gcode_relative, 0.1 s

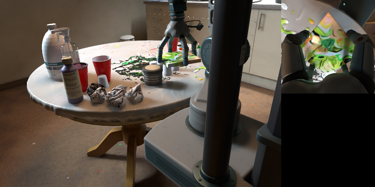R 423 -235 131, 0 0 -100, 38 93 0, 146, tips 0 -82 157, 83 0 158, 0 83 157, -83 0 158. Camera -255 487 446, 72 -53 -45, -62 -78 -7

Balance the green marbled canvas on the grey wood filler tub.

G91 G1 X14.2 Y12.4 Z0.0 A0.0 B0.0 C0.0 S131.5
